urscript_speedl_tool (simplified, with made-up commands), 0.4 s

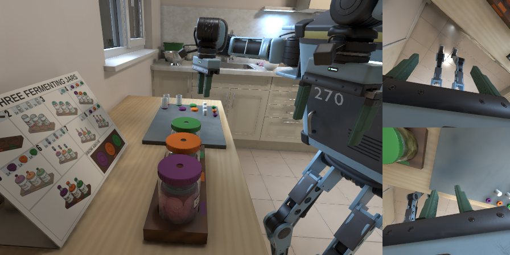R 54 195 748, -1 100 0, -45 0 89, 36. L 267 152 376, 0 100 0, -37 0 93, 110. Base. Camera 396, 2 41 91, 100 -5 0

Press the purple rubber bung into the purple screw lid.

right: speedl(in_tool([-0.132, 0.118, 0.062, 0.00, 0.00, -0.73]), a=5)
right: rq_move(172)
left: speedl(in_tool([0.000, 0.000, 0.000, 0.00, 0.00, 0.00]), a=5)
left: rq_move(0)
set_base([0.000, 0.000, 0.000])
